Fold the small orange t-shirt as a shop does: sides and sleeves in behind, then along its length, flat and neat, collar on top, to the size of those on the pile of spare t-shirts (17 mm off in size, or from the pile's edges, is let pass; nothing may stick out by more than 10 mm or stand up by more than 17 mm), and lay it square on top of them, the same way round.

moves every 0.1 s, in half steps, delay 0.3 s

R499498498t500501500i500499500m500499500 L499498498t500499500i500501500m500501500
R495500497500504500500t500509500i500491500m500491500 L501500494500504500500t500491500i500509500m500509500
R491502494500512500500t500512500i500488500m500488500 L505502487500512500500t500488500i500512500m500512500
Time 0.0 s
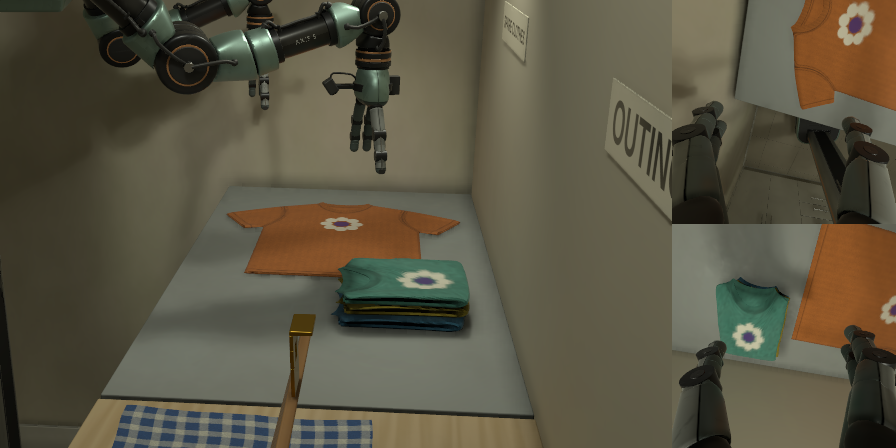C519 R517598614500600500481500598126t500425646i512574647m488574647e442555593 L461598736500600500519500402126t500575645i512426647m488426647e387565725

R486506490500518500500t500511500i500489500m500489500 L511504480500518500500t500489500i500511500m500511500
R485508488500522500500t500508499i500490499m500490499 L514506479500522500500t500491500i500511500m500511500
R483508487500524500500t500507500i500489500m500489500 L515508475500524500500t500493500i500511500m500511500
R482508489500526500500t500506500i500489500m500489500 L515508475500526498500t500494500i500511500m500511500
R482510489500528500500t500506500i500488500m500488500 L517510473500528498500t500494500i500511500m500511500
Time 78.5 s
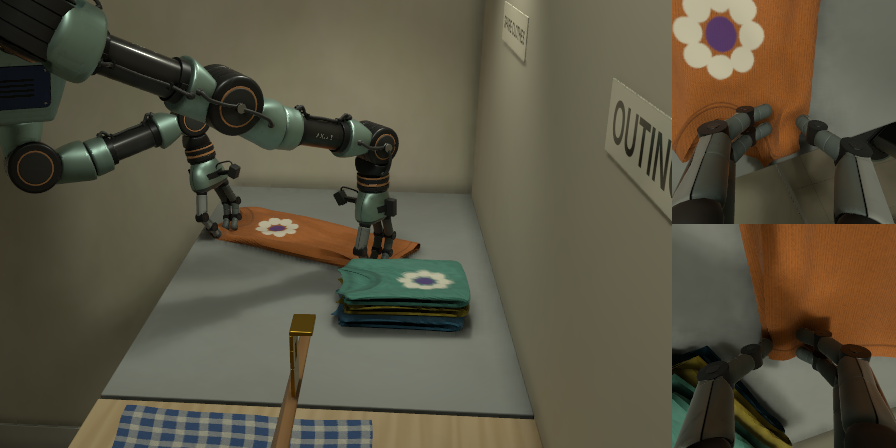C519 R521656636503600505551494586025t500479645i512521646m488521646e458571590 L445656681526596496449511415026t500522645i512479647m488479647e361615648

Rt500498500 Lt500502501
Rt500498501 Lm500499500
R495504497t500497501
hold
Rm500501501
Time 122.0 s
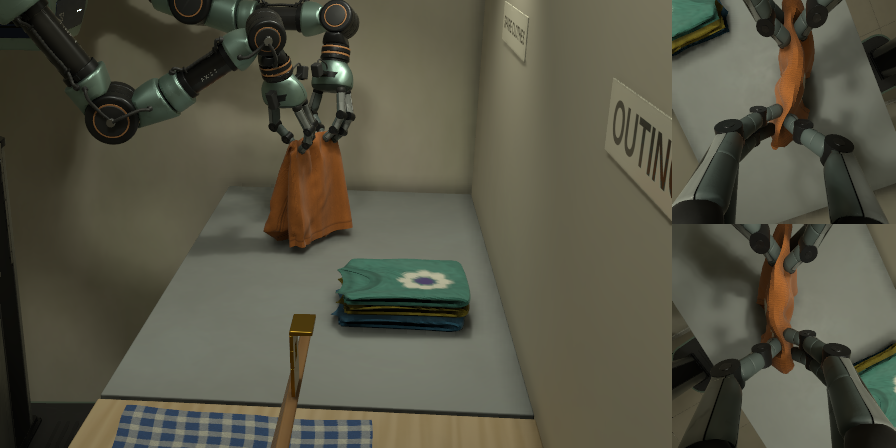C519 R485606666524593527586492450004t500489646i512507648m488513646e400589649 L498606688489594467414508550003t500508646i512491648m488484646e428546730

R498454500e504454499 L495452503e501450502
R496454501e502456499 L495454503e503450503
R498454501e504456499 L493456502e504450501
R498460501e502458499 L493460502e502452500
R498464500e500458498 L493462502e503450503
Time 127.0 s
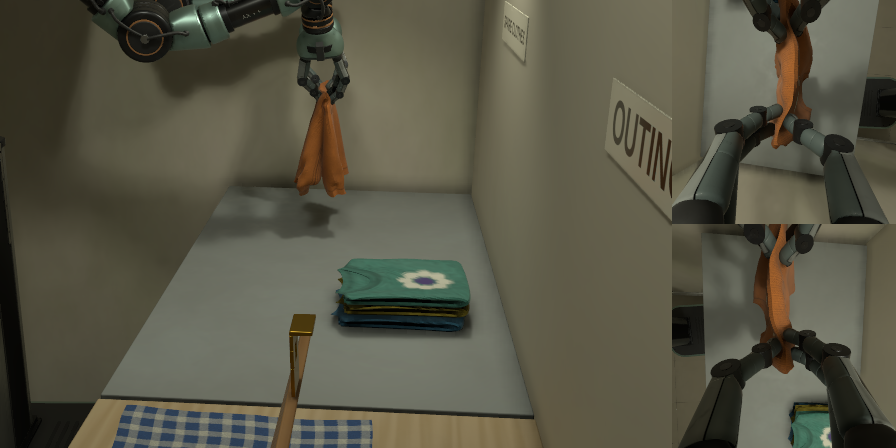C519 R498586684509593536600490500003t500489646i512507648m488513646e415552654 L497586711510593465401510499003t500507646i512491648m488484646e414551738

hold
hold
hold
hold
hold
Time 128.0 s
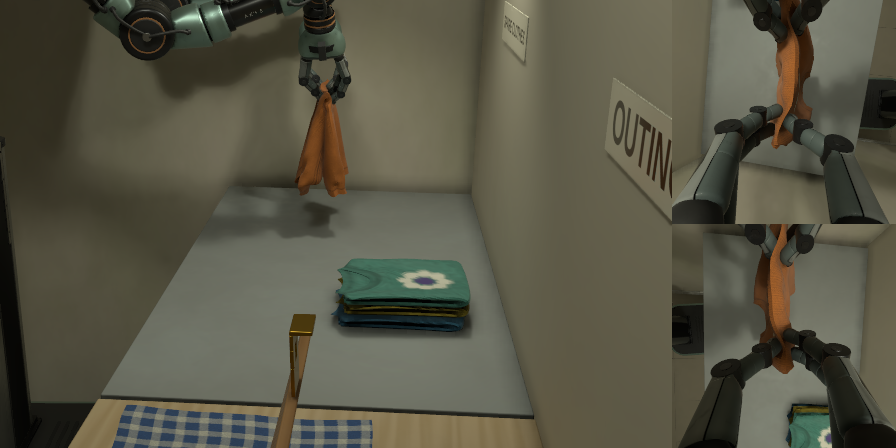C519 R498586684509593536600490501003t500489646i512507648m488513646e416552654 L497586712511593465401511498003t500507646i512491648m488484646e414552738

B498475497
R496498491 L496496491500500500500 B496465495
B495456495
L494496490 B494447494
B494442493
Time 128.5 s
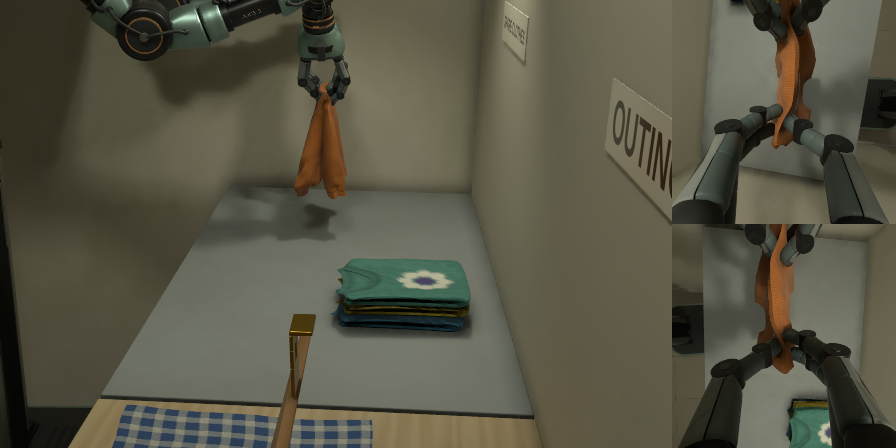C519 R498586678509593535600490501003t500489646i512507648m488513646e415552648 L497586705510593464401511499003t500507646i512491648m488484646e413552733

B493436492
B492433492
B492431492
B492430492
B493431492
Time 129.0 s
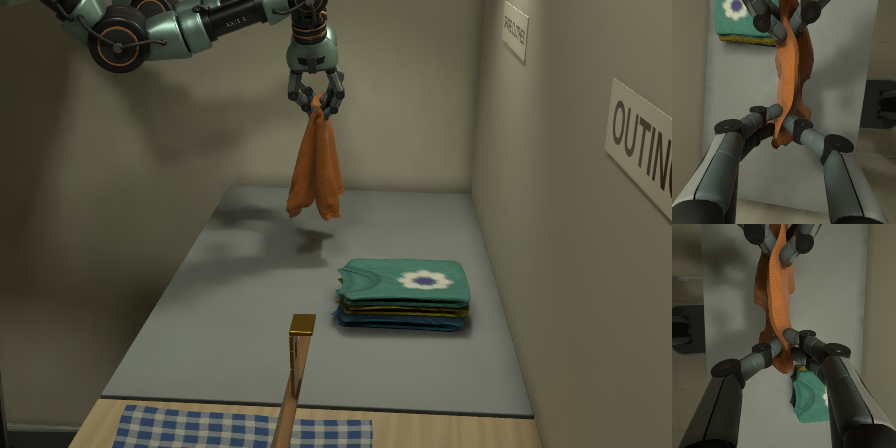C519 R494586643510593535600490498003t500489646i512507648m488513646e412552618 L494586670509593464401511501003t500507646i512491648m488484646e412552703

B493435492
B493439493
B494448494
B495455495
B496463496
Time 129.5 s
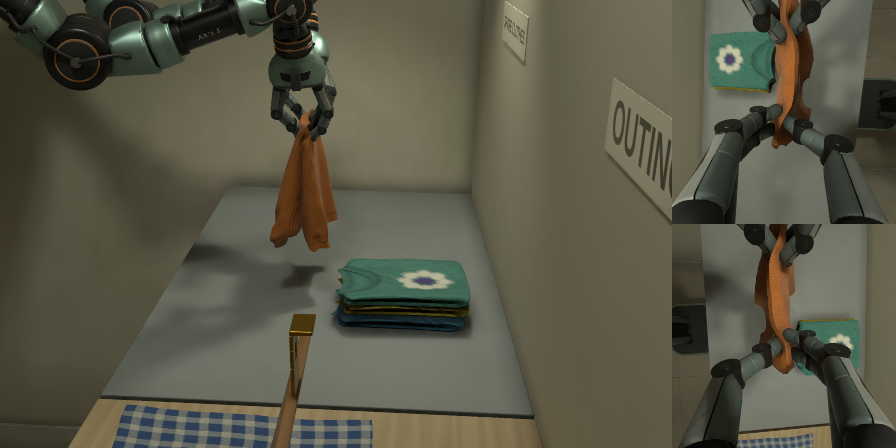C519 R490586606511593535599490496003t500489646i512507648m488513646e406552580 L490586633508593464401511504003t500507646i512491648m488484646e408552665

B497473497
B498484498
hold
hold
hold
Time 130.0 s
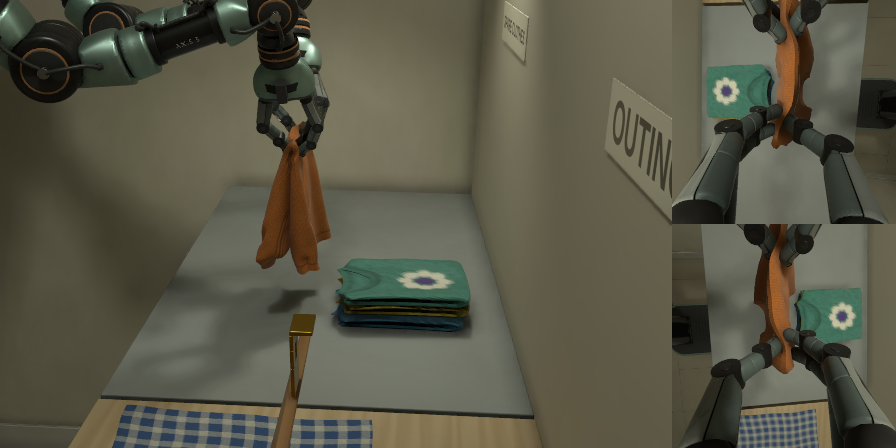C519 R486586580511593535599490494003t500489646i512507648m488513646e402552557 L487586607508593464401511506003t500507646i512491648m488484646e406552642

hold
hold
hold
hold
hold
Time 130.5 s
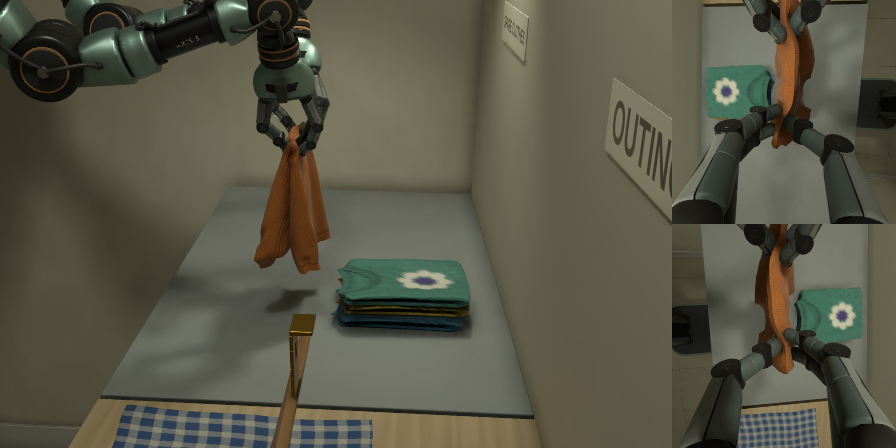C519 R486586581511593535599490494003t500489646i512507648m488513646e402552556 L487586608508593464401511506003t500507646i512491648m488484646e406552640

hold
hold
hold
L498500501
R496508499e504506499 L498508500e504506501
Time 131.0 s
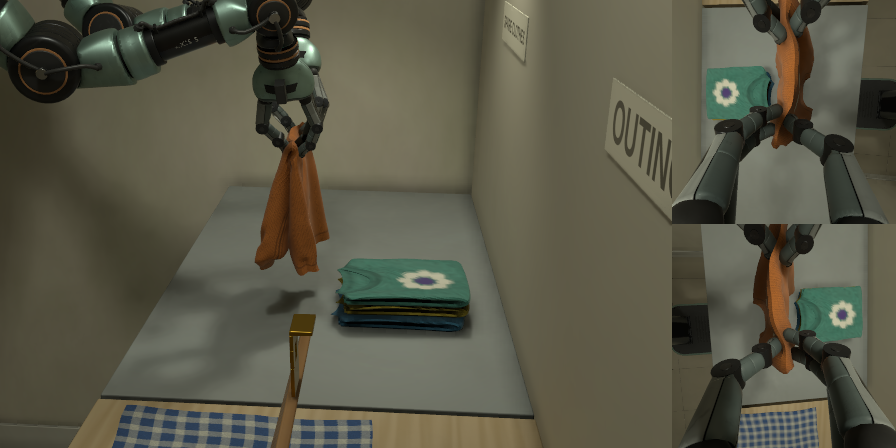C519 R486586580511593535599490494003t500489646i512507648m488513646e402552556 L487586607508593464401511506003t500507646i512491648m488484646e406552640

R498524501e504524499 L496524499e504524501
R498542501e504538499 L496540501e504538501
R498550500e503542497 L498550501e503542503
R498550500e501542496 L500552502e503540503
R498544500e502540499 L498544500e504540501
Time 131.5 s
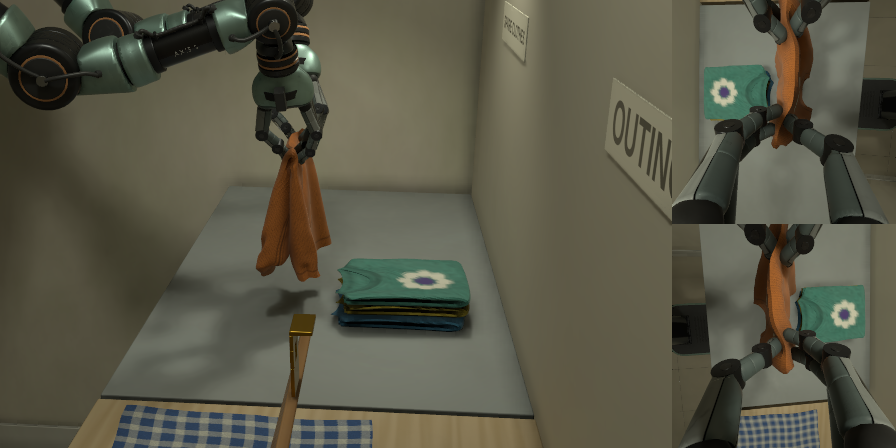C519 R486590580511593535599490494003t500489646i512507648m488513646e401554556 L487590607508593464401511506003t500507646i512491648m488484646e406554640

R496538501e504540499 L496536499e504540501
R496526501e506536500 L496524499e506536500
hold
hold
hold
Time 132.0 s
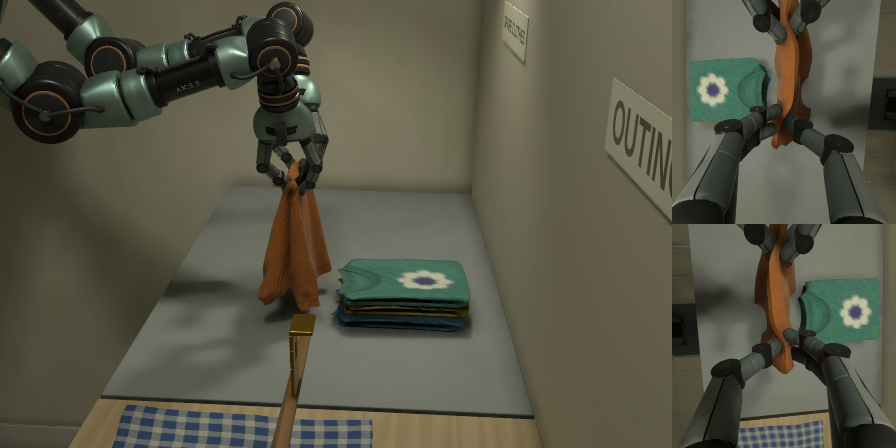C519 R486603580511593535599490494003t500489646i512507648m488513646e401566556 L487602607508593464401511506003t500507646i512491648m488484646e405566640

L496500501
hold
B501500500
B507500500
B518500500
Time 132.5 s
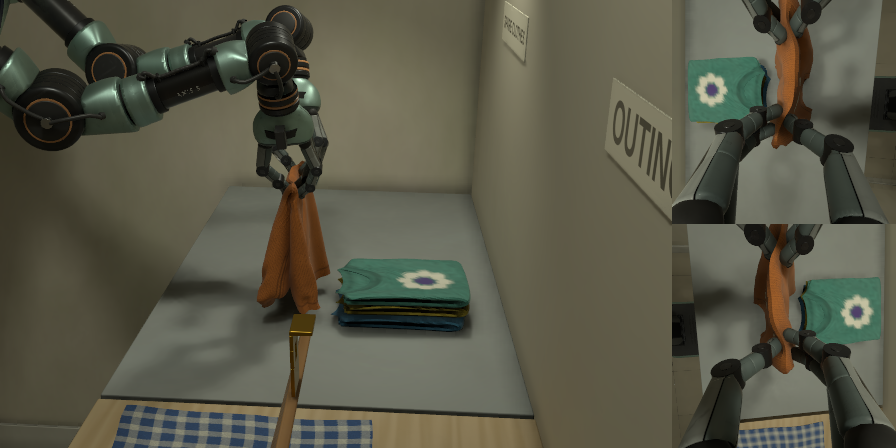C519 R486603580511593535599490494003t500489646i512507648m488513646e402568556 L487603607508593464401511506003t500507646i512491648m488484646e406569640

R502500499 B531500500
B542500500
B549500501
B551501501
B548501500
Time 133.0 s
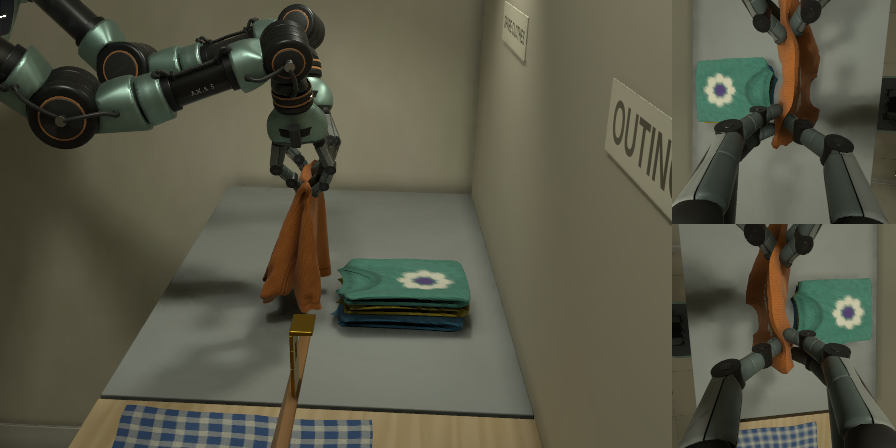C519 R494602580512593535599490494003t500489646i512507648m488513646e409568555 L495602607508593464401511506003t500507646i512491648m488484646e413568640

B542500500
B531499500
B518500500
hold
hold
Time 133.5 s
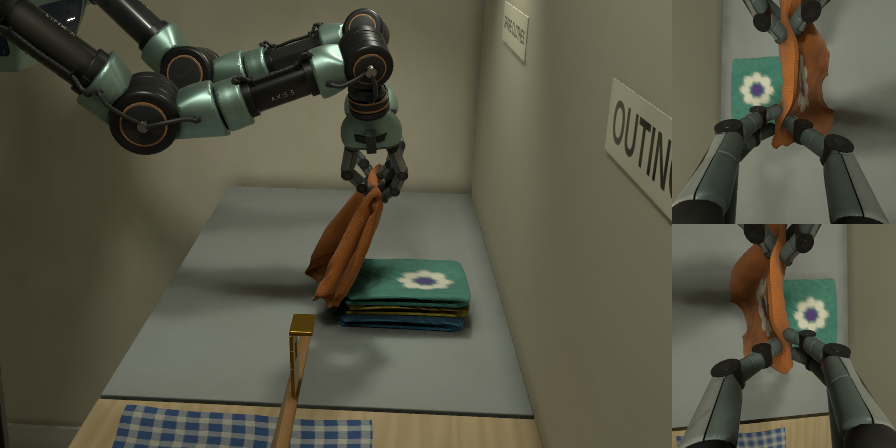C519 R520604579511593535599490494003t500489646i512507648m488513646e433569554 L521603606508593464401510506003t500507646i512491648m488484646e437569639

hold
hold
hold
hold
hold
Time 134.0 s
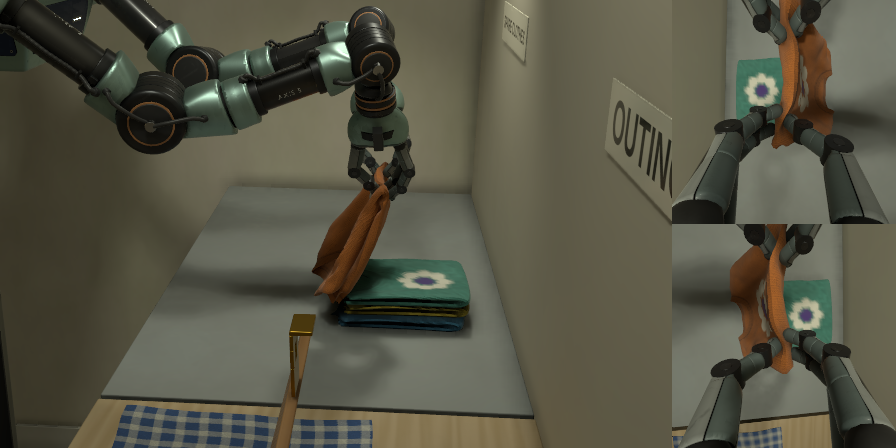C519 R521603579512593535599490494003t500489646i512507648m488513646e437569554 L522602606508593464401511506003t500507646i512491648m488484646e441569639

hold
hold
hold
hold
hold
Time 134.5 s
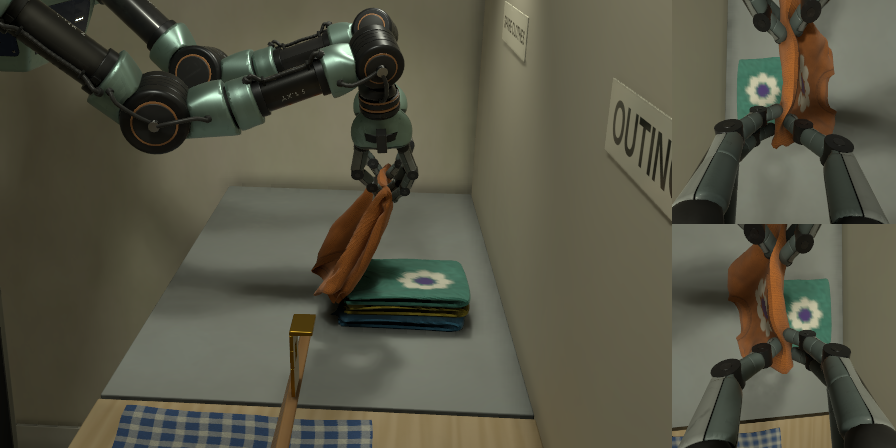C519 R522603579511593535599490494003t500489646i512507648m488513646e438568554 L523603606508593464401511506003t500507646i512491648m488484646e442569639

hold
hold
hold
hold
hold
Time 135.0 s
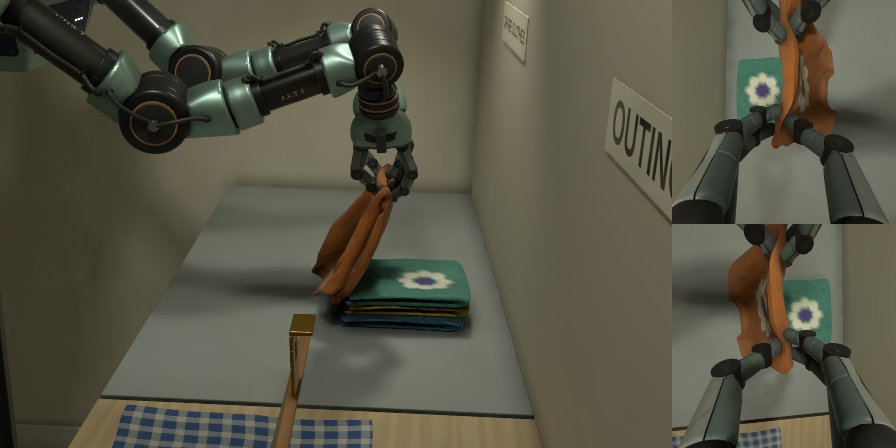C519 R522603579511593535599490494003t500489646i512507648m488513646e438568554 L523603606508593464401511506003t500507646i512491648m488484646e442569639

R498496500e506502500 L498496500e506502501
Re509508498 Le508508500
Re508514500 Le508514500
Re510516501 Le510516501
Re512520501 Le513520499
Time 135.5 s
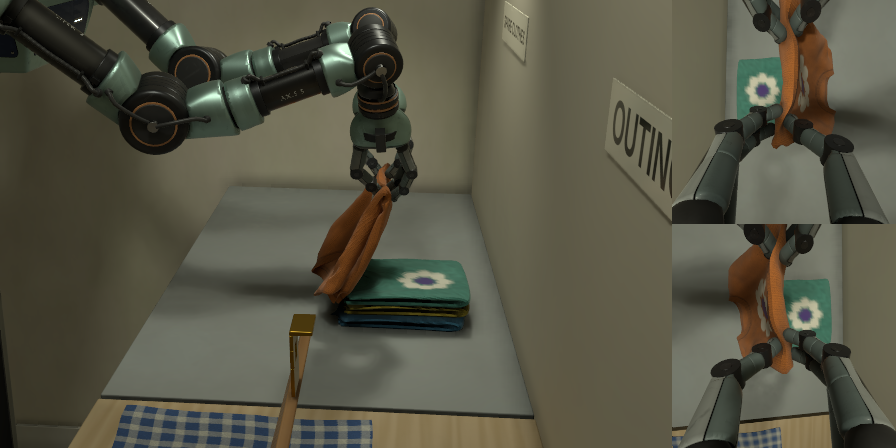C519 R522603579511593535599490494003t500489646i512507648m488513646e438569554 L523603606508593464401511506003t500507646i512491648m488484646e442569639

Re513524499 Le513524499
Re515524500 Le515524500
Re515524500 Le515524500
Re515522500 Le515522500
Re513520499 Le514520502
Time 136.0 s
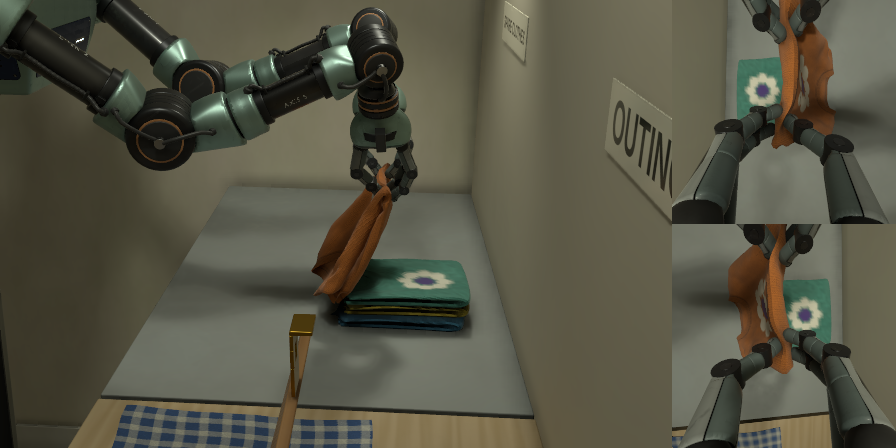C519 R522603579511593535599490494003t500489646i512507648m488513646e440575554 L523603606508593464401511506003t500507646i512491648m488484646e444575638

Re513516499 L498498501e512516501
Re511512499 Le510512501
R498498500
Re505504497 Le506504501
R496500499
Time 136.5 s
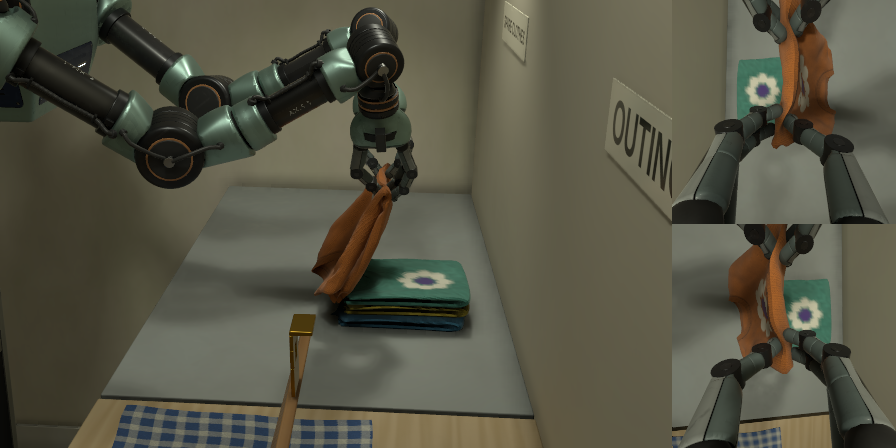C519 R522603579511593535599490494003t500489646i512507648m488513646e442581555 L523603606508593464401511506003t500507646i512491648m488484646e446581638

hold
hold
hold
hold
R504500501500498498500 L502502500500498500500
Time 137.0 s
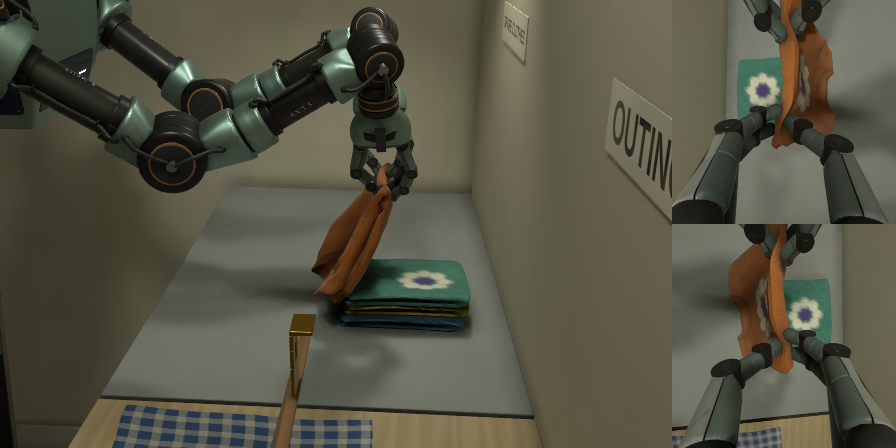C519 R522603579511593535599490494003t500489646i512507648m488513646e443583555 L523603606508593464401511506003t500507646i512491648m488484646e447583638

R508500500 L506504500
R513502499500498498500 L511504499500498498500
R513504499499498496500 L515506500
R513504499 L515506500499500496500
R515506500501500496500 L515506500499500496500
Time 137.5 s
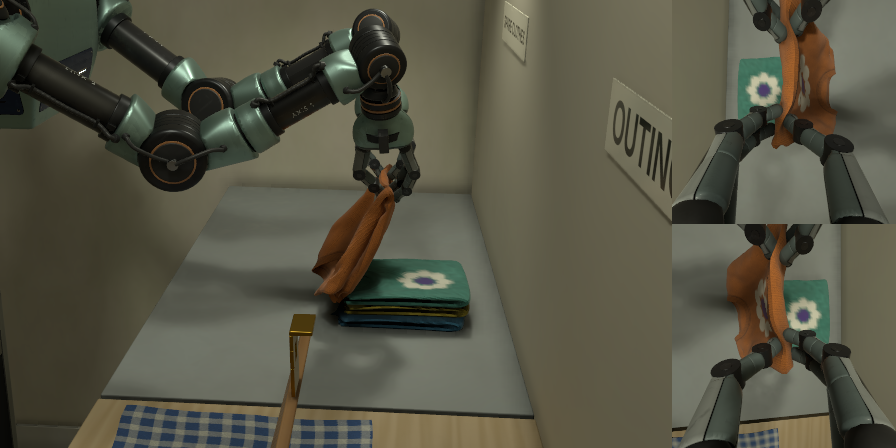C519 R523603579512593535599489495003t500489646i512507648m488513646e444582554 L524603606508593464401510505003t500507646i512491648m488484646e447583638

R516508500501500496500 L516508500499500496500
R517510498499500496500 L519508499499500496500
R519510499499500496500 L519510499499500496500
R521510499500502494500 L519510499500500494500
R521512499500502494500 L521512499500500494500
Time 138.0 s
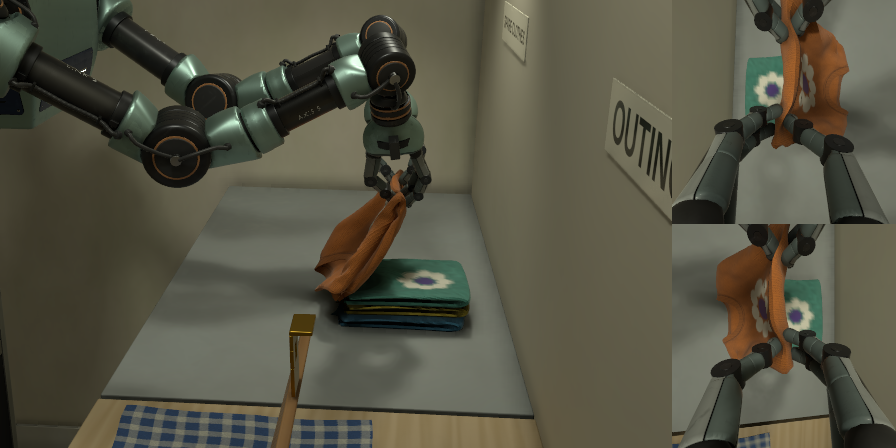C519 R528606579514592535599486496003t500489646i512507648m488513646e445581553 L529606606511593464401514505003t500507646i512491648m488484646e449581639

R521514497500500494500 L523514500500500494500
R521516497500500494500 L523516500500500494500
R521518499500500494500 L521518499500500494500
R521518499500500494500 L521518499500500494500
R521518499500500492500 L521518499500500492500
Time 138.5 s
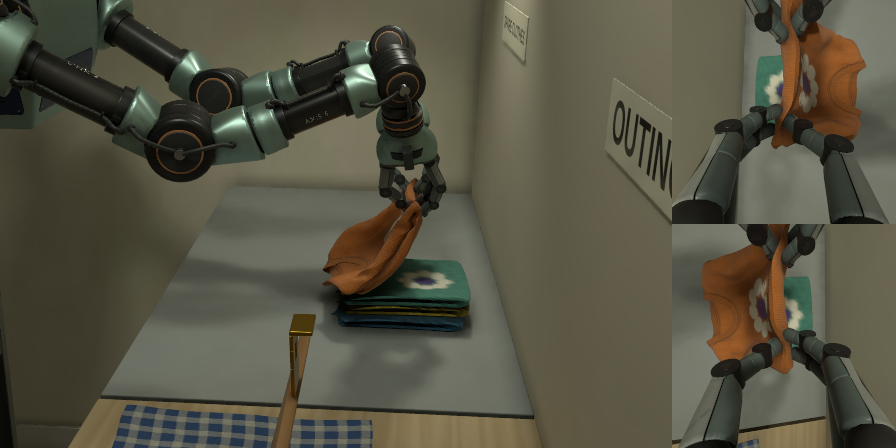C519 R534610578519592535598482495003t500489646i512507648m488513646e447578552 L536610605515592463402518505003t500507646i512491648m488484646e451578640

R519520499500500492500 L519520499500500492500
R517520498500500492500 L518520501500500492500
R517520498500500492500 L518520501500500492500
R516518500500502492500 L516518500500500492500
R515518500500502492500 L515518500500500492500
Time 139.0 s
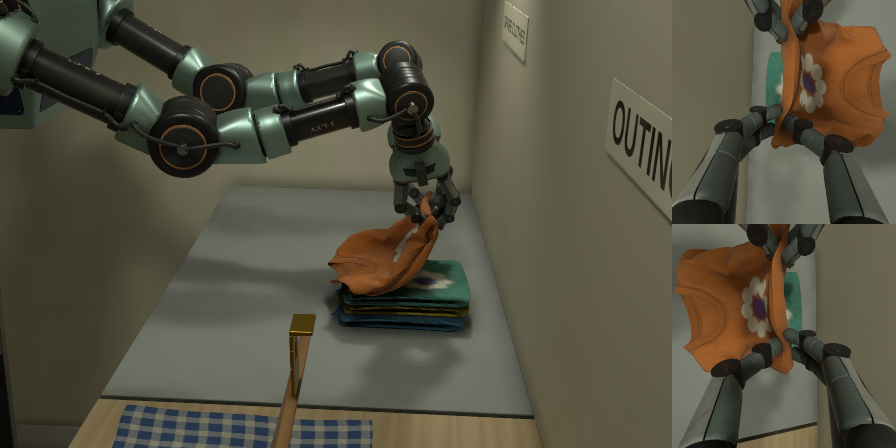C519 R540615578523591535597477495003t500490646i512507648m488513646e448576551 L541615605520591463403523505003t500507646i512491648m488484646e452577641

R513520499500500494500 L513520499500500494500
R511520499500500494500 L510520501500500494500
R511518499498500491500 L510520501500500492500
R509520498 L508518500500500492500
R506518500500500494500 L506518500500500494500
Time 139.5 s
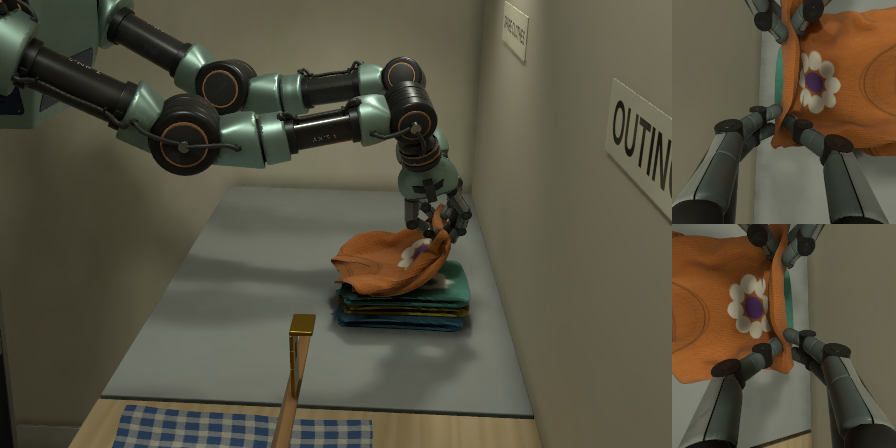C519 R546621578530589535595470495003t500490646i512507648m488513646e448575551 L547621605526589463405530505003t500507645i512491648m488484646e453575641

R506516500500500494500 L506516500500500494500
R504516499500500494500 L506516501500500494500
R504514499500500494500 L504514501500500494500
R502514499500502494500 L504514501499500496500
R502512500 L502512500499500496500
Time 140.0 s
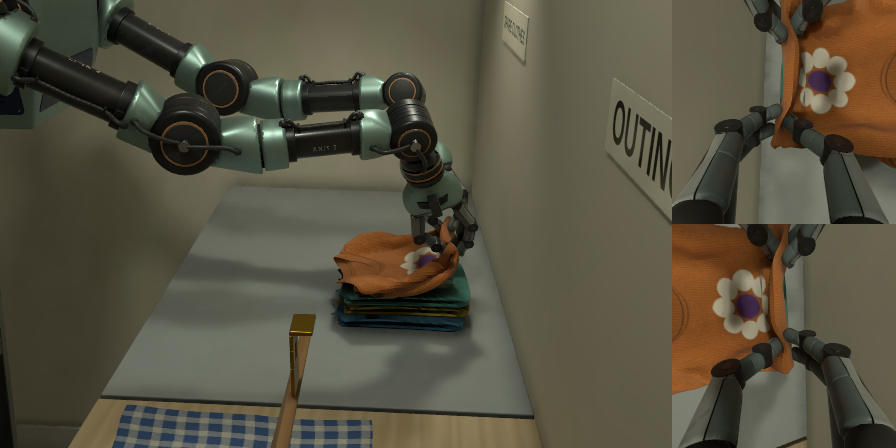C519 R549627578535588534594465495003t500490646i512507648m488513646e449575550 L550626605531587463407535505003t500507645i512490648m488484646e453575642

R502508500501500496500 L502508500499500496500
R500504500
R496500499 L498498501
hold
hold
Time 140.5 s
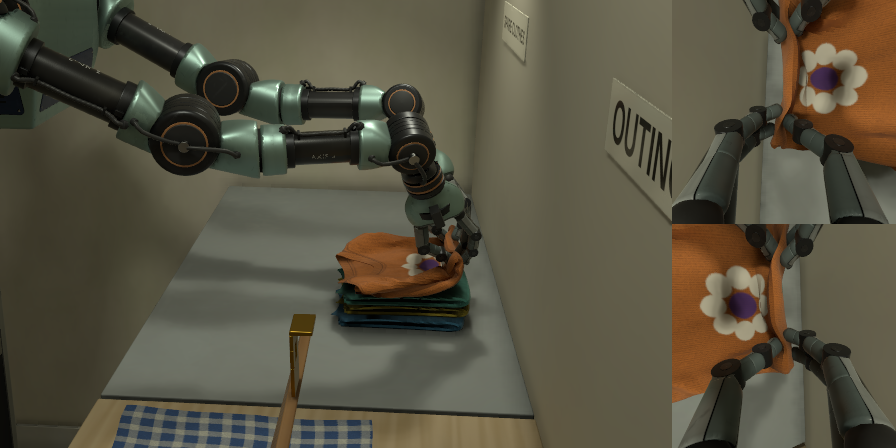C519 R551630578538586534592461495003t500490646i512507648m488513646e449575550 L552630605534586462408539505003t500507645i512490648m488484646e453575642

hold
hold
R494498500 L494498500
hold
R494496499 L494496500
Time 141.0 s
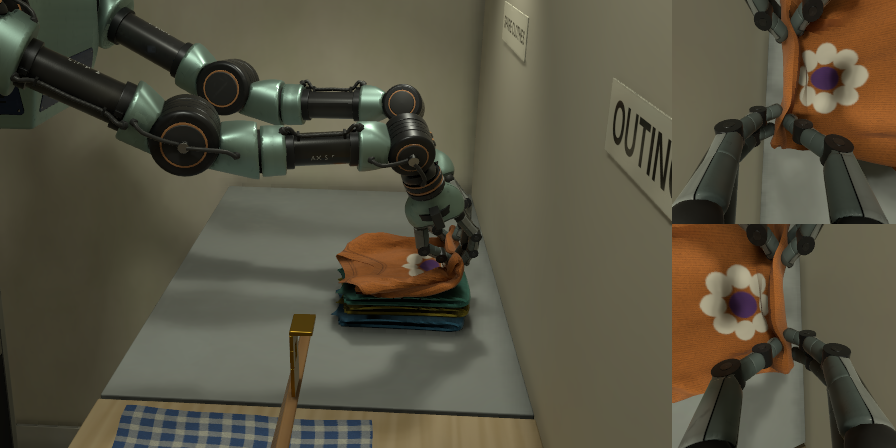C519 R551630578538586534592461495003t500490646i512507648m488513646e449575550 L552630605534586462408539505003t500507645i512490648m488484646e453575642

hold
hold
hold
L496496499
R496496501e504500501 Le504500499
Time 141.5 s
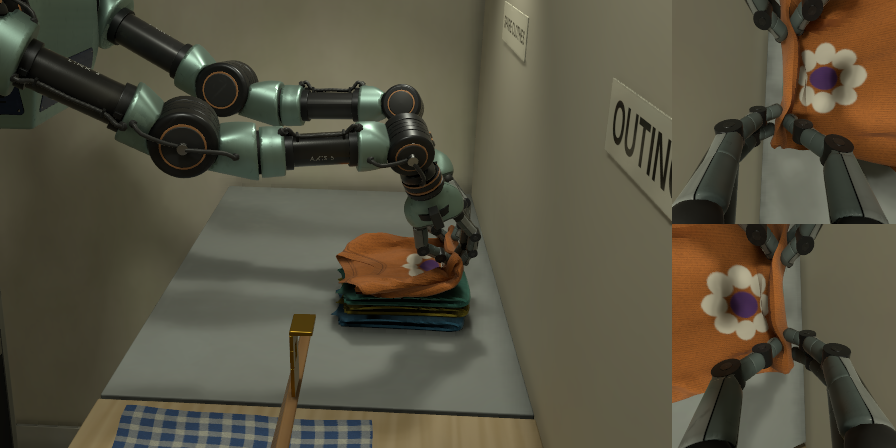C519 R550630577538586534592461495003t500490646i512507648m488513646e448576550 L552630605534586462408539505003t500507645i512490648m488484646e453576642

Re504510501 Le504510499
R496496501e504520501 L496496501e504518499
Re504522501 Le504522499
Re504528501 Le504528499
Re506530501 Le504530499
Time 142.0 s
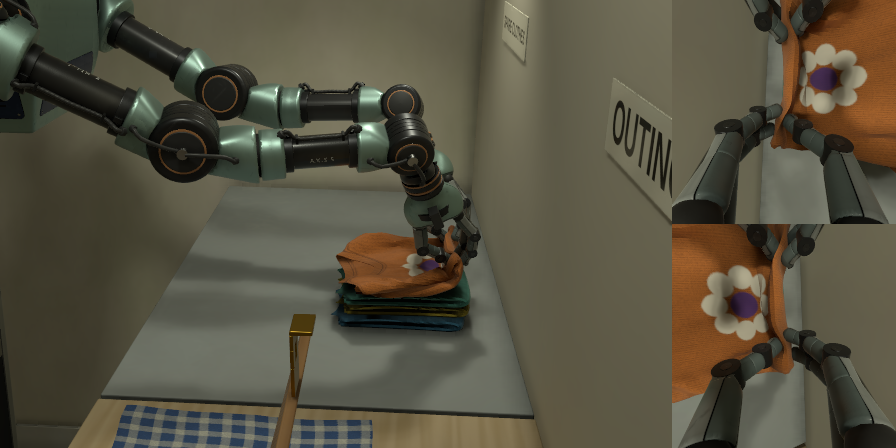C519 R550630578538586534592461495003t500490646i512507648m488513646e448578550 L552630604534586462408539505003t500507645i512490648m488484646e453577642

Re506530501 Le506530500
Re508526500 Le506526500
Re508524500 Le506524500
Re506522500 Le506520500
Re506518500 Le506516500
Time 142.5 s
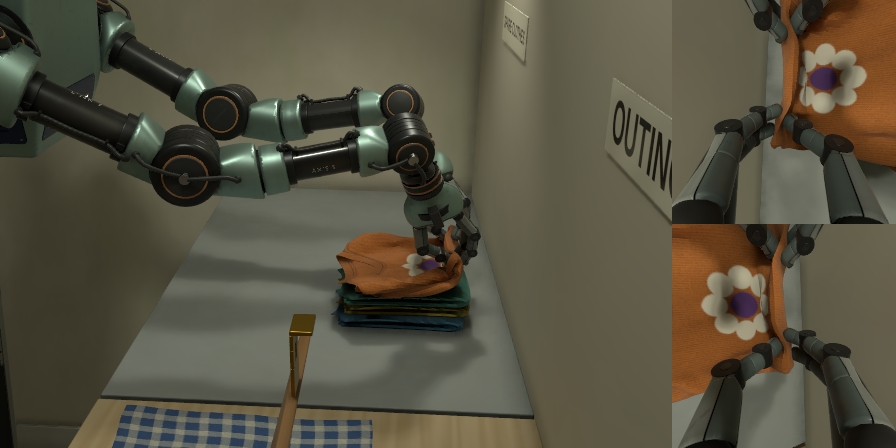C519 R550630578538586534592461495003t500490646i512507648m488513646e448587551 L552630605534586462408539505003t500507645i512490648m488484646e453586641

R496498499e506510500 L496498499e506510500
R496500499e504504499 Le506504501
hold
L498498501
hold
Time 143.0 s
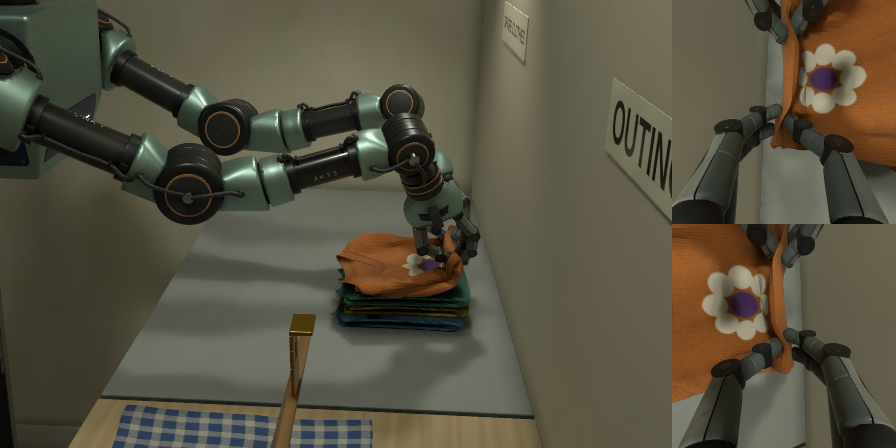C519 R550630577538586534592461495003t500490646i512507648m488513646e449593551 L552630604534586462408539505003t500507645i512490648m488484646e454593641

hold
hold
R500500500 L498502500
R502504500 L500504500
R502508499 L504506499500500498500
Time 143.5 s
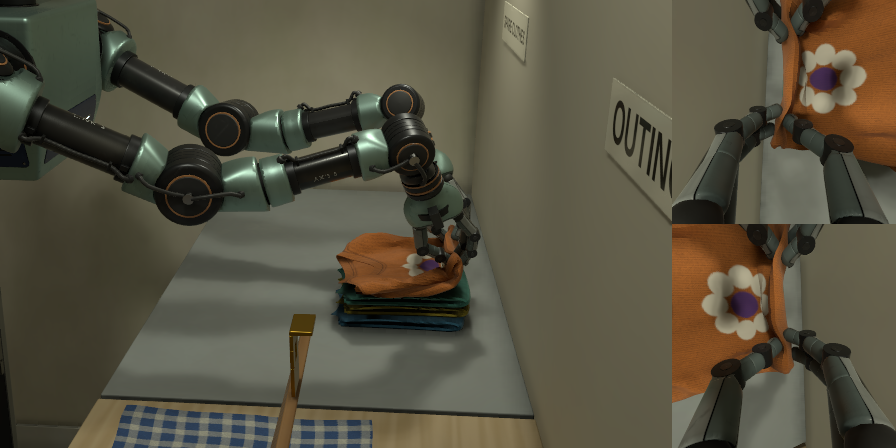C519 R550630577538586534592461495003t500490646i512507648m488513646e449594551 L552630605534586462408539505003t500507645i512490648m488484646e454593641

R502510499499500498500 L506510500
R504510499 L504512499
R504512499 L504512501
R504512499 L504512499500500498500
R504514499500500498500 L504512499
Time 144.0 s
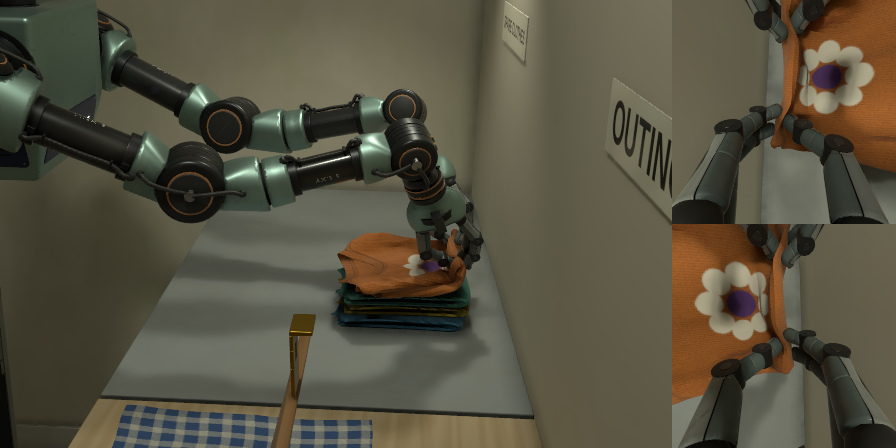C519 R552632577539586533592460495003t500490646i512507648m488513646e450593551 L553633604535586462408539505003t500507645i512490648m488484646e455592641

R502512499 L502512499
R500512498 L502512500500500498500
R500512498 L500512500
R500510498 L500508502
L498504501
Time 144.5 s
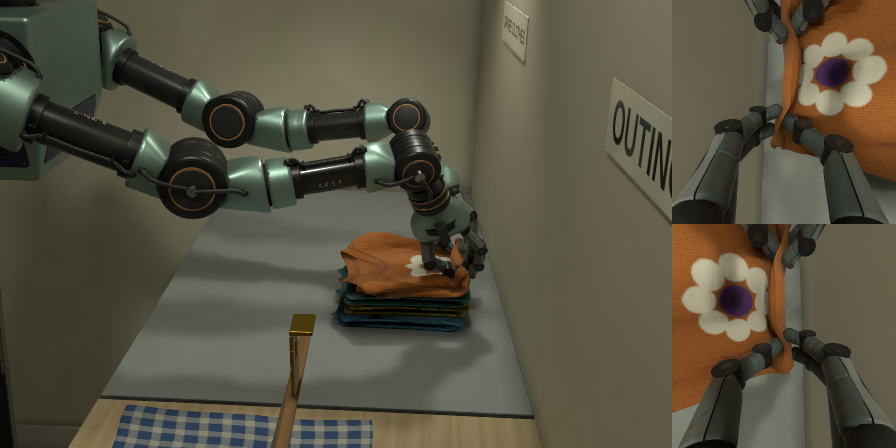C519 R554636577540585534591460495003t500490646i512507648m488513646e451591550 L555636604535586462408540505003t500507645i512490648m488484646e456590641

hold
hold
hold
R498498500t500508496i500492496m500497499 L498496500t500493497i500509496m500504499
R500496500t500500498i500501498m500501500 L500496500t500502499i500501498m500500499
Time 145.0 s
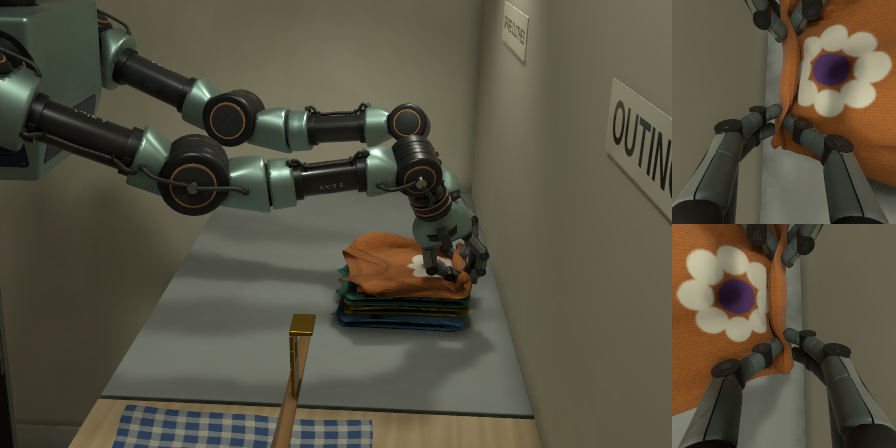C519 R554638577540585534591460495003t500490646i512507648m488513646e451590550 L556638604536585463409541505003t500507645i512490648m488484646e456589642

R502494500t500491500i500510499m500506501 L502494500t500512500i500492498m500496500
R502494500t500488500i500513499m500508501 L502494500t500515500i500489498m500494500
R502494500t500488500i500513499m500508500 L502492500t500515500i500488499
R500494500t500490500i500508500m500504500 L500492500t500512500i500493500m500497501
R500494500t500492500i500503500 L500494500t500509500
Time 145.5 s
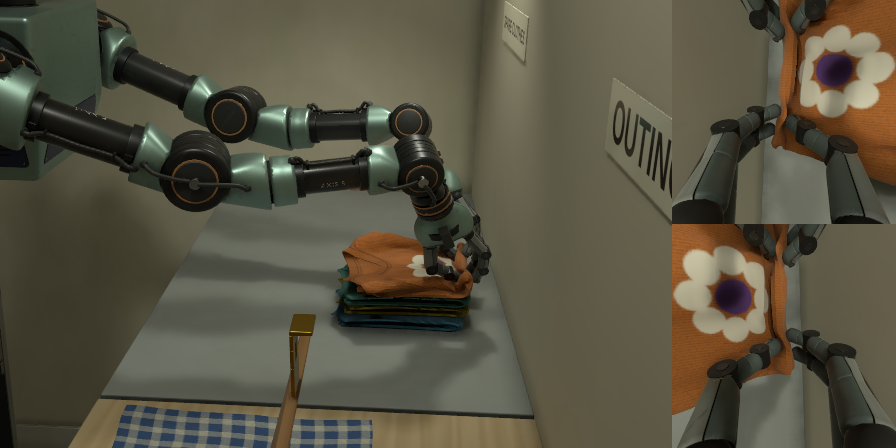C519 R555638577540585534591460495007t500488645i512510647m488515646e452588550 L556638604536586463409540505007t500510645i512489647m488484646e457587642

R500494500 L500496500
R500494500t500496501 L500496500t500504501
R498496500t500498501 L498496501t500501501
R496496499
Rt500501501 Lt500499501
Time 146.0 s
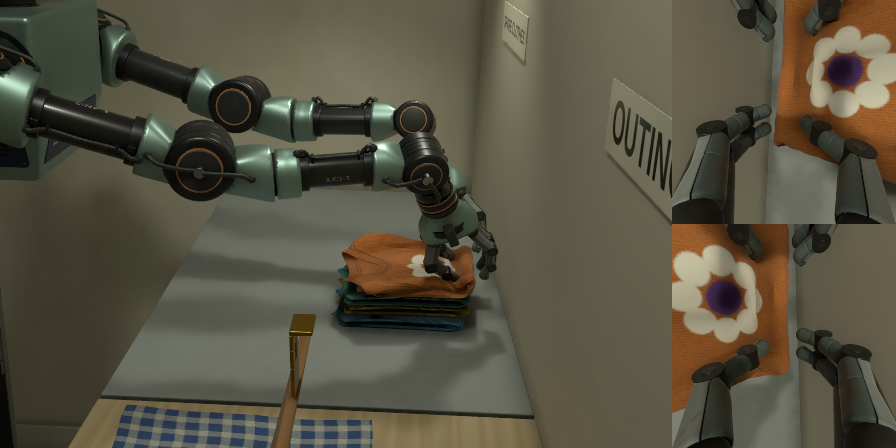C519 R557637577540585534591460495029t500475645i512521647m488521646e454584549 L558637604536586463409541505030t500526645i512479646m488479647e459583642

Lt500498501
Rt500502501
Rt500502500 Lt500498500
Rt500502500 Lt500498500
Lt500498500
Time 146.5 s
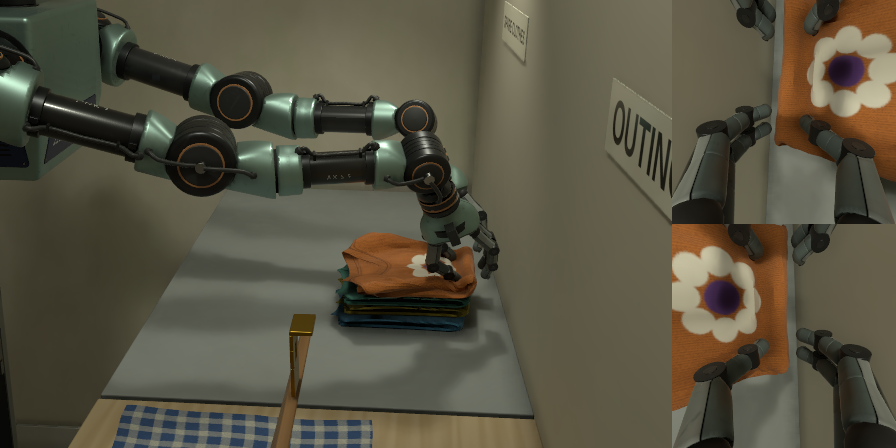C519 R557636577540585534591460495029t500475646i512521647m488521646e454583549 L559637604536586463409540505030t500525646i512479646m488479647e459581642

Rt500502500 Lt500498500
hold
hold
Rt500500499
Lt500499499
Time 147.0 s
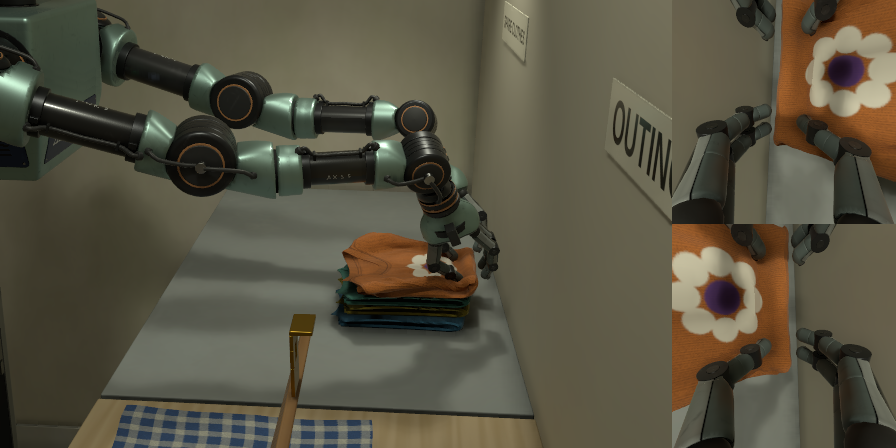C519 R557636577540585534591460495027t500477646i512521647m488521646e454583549 L559637604536586463409540505027t500523646i512479646m488479647e459581642

hold
R494494500 L494492500
R492484500500500502500 L492484500500500502500
R490474499499500504500 L489474501501500504500t500501500
R488466499500500506500 L487466503500500506500
